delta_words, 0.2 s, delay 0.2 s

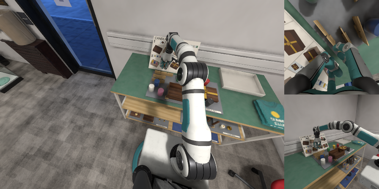R 214 585 704, 0 100 0, -96 0 28, 36, tips 0 28 100, 18 -6 146, 15 20 147, -15 20 147, -18 -6 146. Base. Camera 697, 0 83 56, 100 0 0

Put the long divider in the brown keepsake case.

R down 41 near 2 close 1t500500500i500500501m500500500r500500500l500500501 B500500500
